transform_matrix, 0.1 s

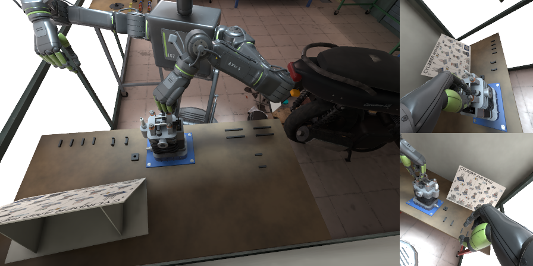R 405 -269 1093, -9 23 -97, 94 35 0, 11, tips 15 28 124, 15 66 126, 7 43 74, -10 40 66, -21 39 59. L 448 66 1029, 0 1 -100, -76 64 1, 0, tips 9 -39 125, 23 -58 126, 7 -45 69, -10 -41 63, -21 -40 57. Base. Camera 822 246 1498, -54 -10 -83, -24 97 3
right matrix: -0.338 0.937 -0.090 0.405 0.909 0.350 0.228 -0.269 0.245 -0.005 -0.970 1.093; gripper: 0.011; thumb: 0.015 0.028 0.124; index: 0.015 0.066 0.126; middle: 0.007 0.043 0.074; ring: -0.010 0.040 0.066; little: -0.021 0.039 0.059
left matrix: -0.644 -0.765 -0.002 0.448 -0.765 0.644 0.010 0.066 -0.006 0.008 -1.000 1.029; gripper: 0.000; thumb: 0.009 -0.039 0.125; index: 0.023 -0.058 0.126; middle: 0.007 -0.045 0.069; ring: -0.010 -0.041 0.063; little: -0.021 -0.040 0.057
base: 0.000 0.000 0.000

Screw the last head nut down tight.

right matrix: -0.338 0.937 -0.091 0.405 0.909 0.350 0.228 -0.269 0.245 -0.005 -0.969 1.093; gripper: 0.012; index: 0.015 0.065 0.126; middle: 0.006 0.043 0.074; little: -0.021 0.040 0.059
left matrix: -0.645 -0.765 -0.003 0.449 -0.765 0.644 0.010 0.066 -0.006 0.008 -1.000 1.028; thumb: 0.005 -0.039 0.125; index: 0.027 -0.056 0.126; middle: 0.007 -0.045 0.068
